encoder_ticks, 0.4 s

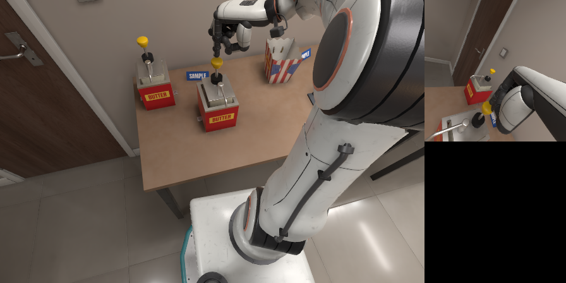R joints 22 4 110 39 80 -120, 579 23 1109, 12 32 -94, 61 73 32, 0, tips 30 63 114, 25 68 177, 9 62 106, -14 57 94, -32 55 85. Torso joints 498. Base. Head -10 60. Camera 7 144 1548, 49 -9 -87, -17 -98 0
2294,2094,3296,2490,2955,688,0,30,63,114,25,68,177,9,62,106,-14,57,94,-32,55,85,498,0,0,2048,1934,2731

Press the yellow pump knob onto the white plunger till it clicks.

2295,2101,3304,2499,2946,676,0,31,63,114,24,68,177,8,62,106,-14,57,94,-32,55,85,498,0,0,2048,1934,2731
